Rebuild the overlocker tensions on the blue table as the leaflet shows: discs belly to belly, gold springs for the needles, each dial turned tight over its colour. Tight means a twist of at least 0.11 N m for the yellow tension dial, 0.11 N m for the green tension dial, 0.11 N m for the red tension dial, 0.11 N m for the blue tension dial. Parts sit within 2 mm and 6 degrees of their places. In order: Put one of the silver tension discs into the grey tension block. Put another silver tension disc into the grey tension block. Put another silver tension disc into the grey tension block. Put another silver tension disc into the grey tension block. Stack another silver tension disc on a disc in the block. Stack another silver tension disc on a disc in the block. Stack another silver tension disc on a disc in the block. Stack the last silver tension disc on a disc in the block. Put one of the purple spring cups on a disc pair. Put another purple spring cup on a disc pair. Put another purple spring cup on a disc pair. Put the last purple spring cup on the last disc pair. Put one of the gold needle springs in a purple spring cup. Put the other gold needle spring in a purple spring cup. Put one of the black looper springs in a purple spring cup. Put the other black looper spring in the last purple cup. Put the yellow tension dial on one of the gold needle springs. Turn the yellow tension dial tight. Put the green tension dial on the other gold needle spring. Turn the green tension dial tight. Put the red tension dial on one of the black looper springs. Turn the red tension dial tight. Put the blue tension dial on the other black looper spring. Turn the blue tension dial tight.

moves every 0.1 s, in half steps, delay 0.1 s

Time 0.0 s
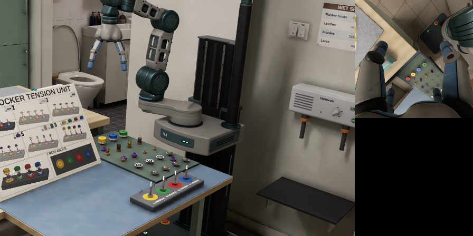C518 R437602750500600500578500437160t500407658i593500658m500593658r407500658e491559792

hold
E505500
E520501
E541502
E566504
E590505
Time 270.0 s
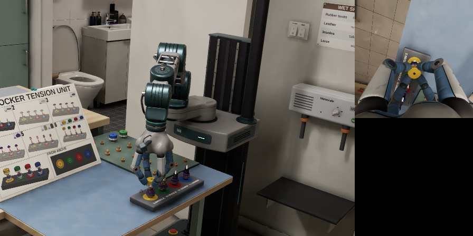C518 R493654595500600500456500590027t500478657i524500657m500524657r477500657e500574665

R500500500t500496500i504500500m500504500r496500500
Rt500496500i504500500m500505500r496500500
Rm500503500
Rt500497500r497500500
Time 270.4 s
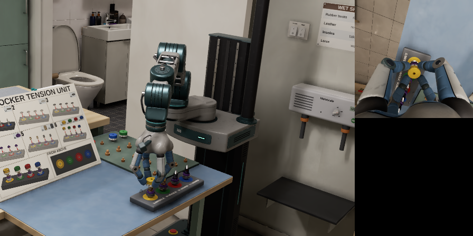C518 R493654595500600500456500590036t500473657i528500657m500528657r473500657e500574665

hold
R500492500
R500482500
R498472509500498500500i501500500
R497466520500494500500m500501500
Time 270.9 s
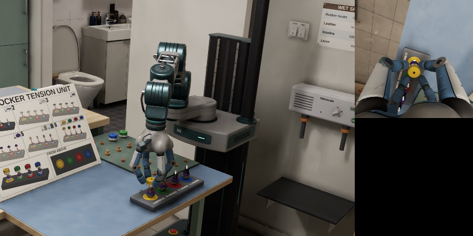C518 R492652595500600500456500590039t500471657i529500657m500529657r471500657e500573666

R489466542500490500500
R482474567500484500500
R477484589500478500500
R476490601501476498500
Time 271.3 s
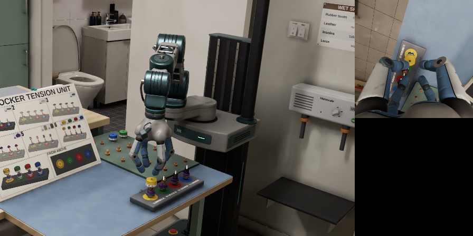C518 R490646606500600499448500585040t500471657i530500657m500530657r471500657e497564678

R475494605503474500500
R475498608503474500500
R475500608501474498500
R475498608501474498500e479472593
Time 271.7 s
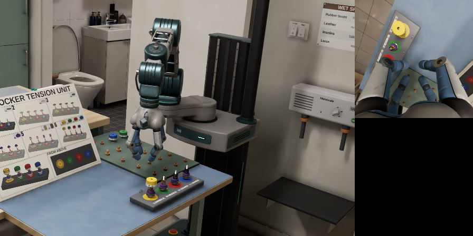C518 R484645628500600500433500574040t500471657i530500657m500530657r471500657e493554697

R473498607501474498500
R473500607503474500500
R475500605502474501500
R475500605500474500500
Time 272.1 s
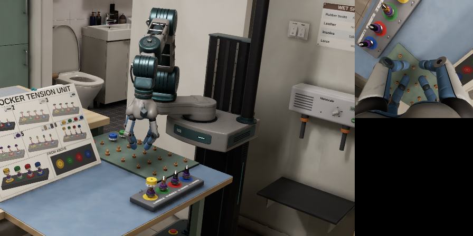C518 R479645650500600500420500560040t500471657i530500657m500530657r471500657e490549717

R475498608501474498500
R473500607503474500500
R475500605503476500500
R475500605501476498500
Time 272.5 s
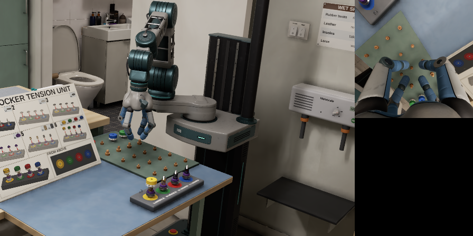C518 R473645672500600499410500544040t500471657i530500657m500530657r471500657e490546736

R475500608501474498500
R475500608503474500500
R475500605503474500500
R475500605500474500500
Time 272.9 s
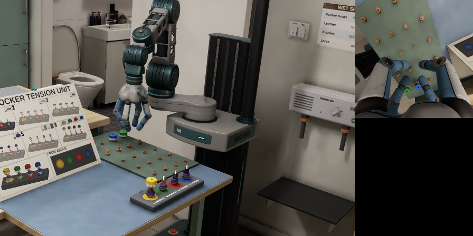C518 R468645694500600500404500526040t500471657i530500657m500530657r471500657e493544754

R475504605500476500500
R476510604503476500500
R478520592503476500500e512500548
R482530577502478501500e504498534
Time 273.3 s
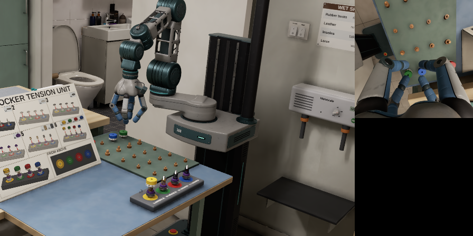C518 R462646716500600500400500508040t500471657i530500657m500530657r471500657e498545768

R488538560500484500500e497500516
R492540532500488500500e490502500
R494536513e486506492
R498526506
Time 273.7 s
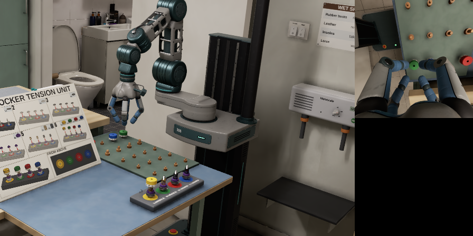C518 R460654726500600500400500497040t500471657i530500657m500530657r471500657e496545769

R500518500500500500500
R501512498
R500506500
R500502500
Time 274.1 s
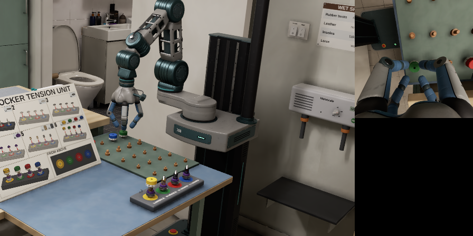C518 R460658727500600500400500497040t500471657i530500657m500530657r471500657e495545768

hold
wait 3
R500508500
R500518500
R497526500500498500500
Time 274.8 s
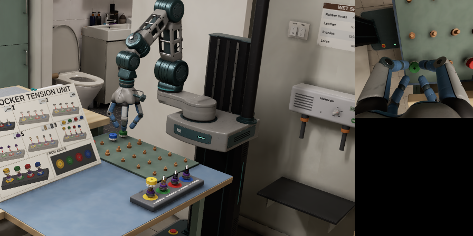C518 R459659727500600500400500497040t500471657i530500657m500530657r471500657e494546767

R497528500
R500524500
R500516500
R500508500
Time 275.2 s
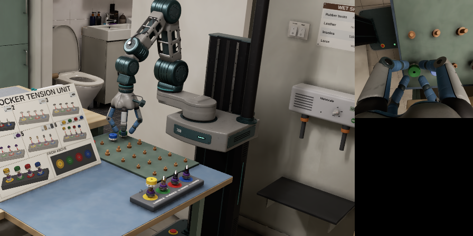C518 R459664727500600500400500496040t500471657i530500657m500530657r471500657e491546763

hold
hold
Rt500505500i496500500m500495500r505500500
hold
Ri496500500
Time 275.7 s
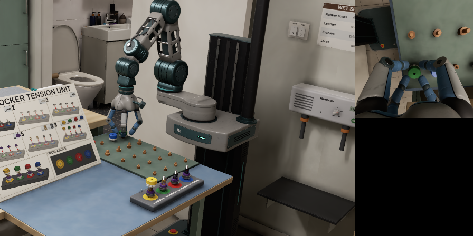C518 R459665727500600500400500496036t500473657i528500657m500528657r473500657e491547763

Rt500505500i496500500m500495500r505500500
Rt500505500i496500500m500495500r505500500
Rt500505500i496500500m500499500r505500500
Rt500501499i499500499m500498499r502500499
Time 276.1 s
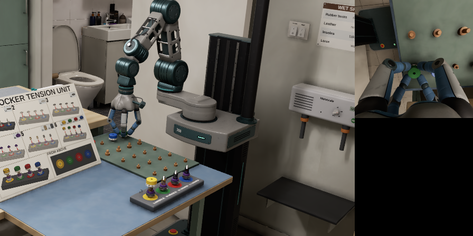C518 R459665727500600500400500496028t500478658i524500658m500525658r477500658e491546763

Rt500504498i494500498m500493497r506500497
Rt500505497i492500497m500490496r509500496
R500494500r508500496
R500484500i493500497
R500476500
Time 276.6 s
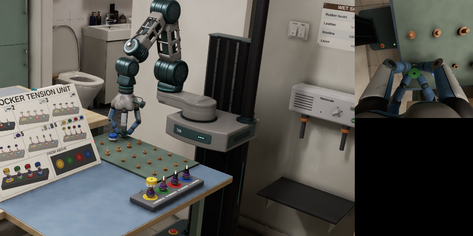C518 R459663727500600500400500496027t500478657i523500657m500524658r478500657e492546764

R500472500
R501460496500490500500
R502452491500480500500
R507450482500470500500
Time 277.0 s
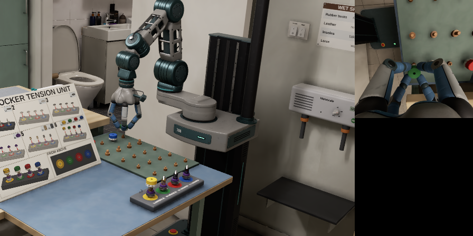C518 R459655726500600499401500489027t500478657i523500657m500524658r478500657e496545769

R510454472501464498500
R513462462503460500500
R515470456502460501500
R516480451500462500500
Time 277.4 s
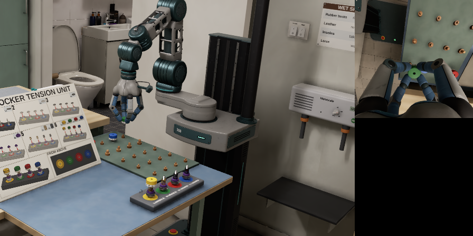C518 R462647719500600500407500462027t500478657i523500657m500524658r478500657e497545769

R517484450498462499500
R517490447500462500500
R517494447500462500500
R518496448500462500500
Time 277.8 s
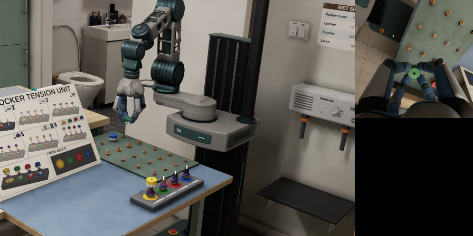C518 R466645708500600500421500438027t500478657i523500657m500524658r478500657e495545764

R518498448500460500500
R520500447500460500500
R518500445500462500500
R518500445498462499500
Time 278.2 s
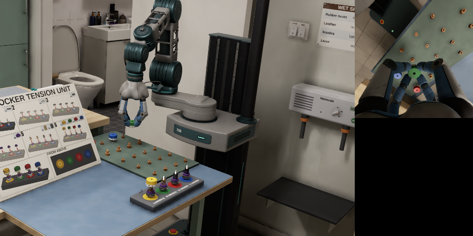C518 R470645697500600500442500419027t500478657i523500657m500524658r478500657e493545756

R517500447498462499500e490508461
R518500445500462500500e493510461
R520500447500462500500e493510461
R520500447500460500500e494506459
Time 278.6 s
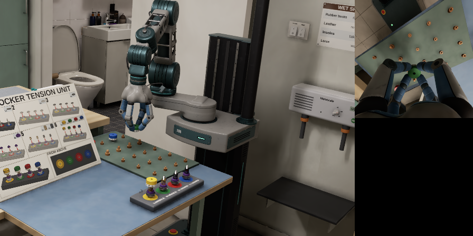C518 R474645686500600500467500406027t500478657i523500657m500524658r478500657e491547747

R518500448499460502500e498506458
R517500447499462502500e495506458
R518500445498462499500e495510458
R518500448498462499500
